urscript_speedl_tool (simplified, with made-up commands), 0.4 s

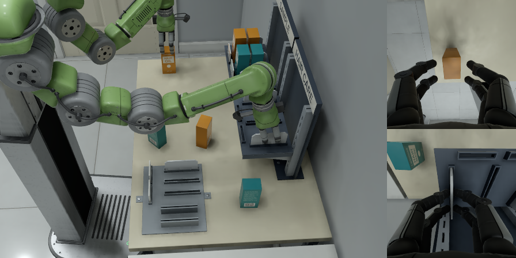R 226 964 760, 26 97 3, -8 -1 100, 3, tips 18 -9 146, 18 10 146, -18 10 146, -18 -10 146. L -110 1022 1263, 0 100 0, 0 0 -100, 57, tips 18 37 147, 18 -37 146, -18 -37 146, -18 36 147. Base. Camera 1158, -1 78 63, 100 1 0

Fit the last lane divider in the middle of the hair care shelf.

right: speedl(in_tool([-0.009, 0.001, -0.047, 0.00, 0.00, 0.00]), a=5)
right: rq_move(210)
right: set_thumb([0.000, -0.021, 0.001])
right: set_index([0.000, 0.018, 0.001])
right: set_middle([0.000, 0.020, 0.002])
right: set_ring([0.000, -0.021, 0.002])
left: speedl(in_tool([0.000, 0.000, 0.000, 0.00, 0.00, 0.00]), a=5)
left: rq_move(138)
left: set_thumb([0.000, 0.000, 0.000])
left: set_index([0.000, 0.000, 0.000])
left: set_middle([0.000, 0.000, 0.000])
left: set_ring([0.000, 0.000, 0.000])
set_base([0.000, 0.000, 0.000])
